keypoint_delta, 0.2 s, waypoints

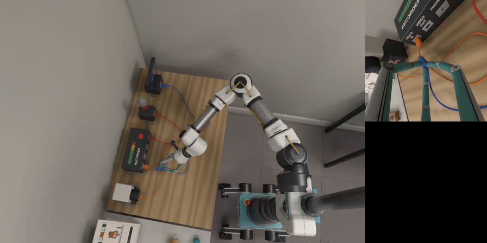R -166 1554 261, -65 72 -25, 71 69 13, 10, tips 0 -18 199, 7 3 200, -7 3 200. Camera 1619, -3 95 32, 100 4 0

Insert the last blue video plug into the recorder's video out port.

R495500511501511552488496541t500500500i494499498m507499498
